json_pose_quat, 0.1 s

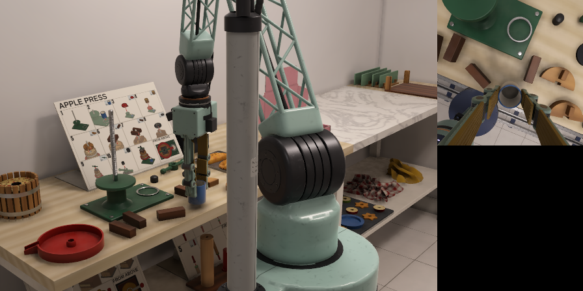R 516 -142 70, 0 0 -100, 34 -94 0, 54. Base. Camera -640 832 683, 70 -64 -31, -68 -73 -1
{"arm": {"position": [0.516, -0.142, 0.070], "rotation": [0.001, -0.985, -0.174, 0.000], "gripper": 0.054}, "base": [0.000, 0.000, 0.000]}

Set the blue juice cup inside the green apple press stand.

{"arm": {"position": [0.538, -0.134, 0.105], "rotation": [0.001, -0.978, -0.211, -0.001], "gripper": 0.048}}
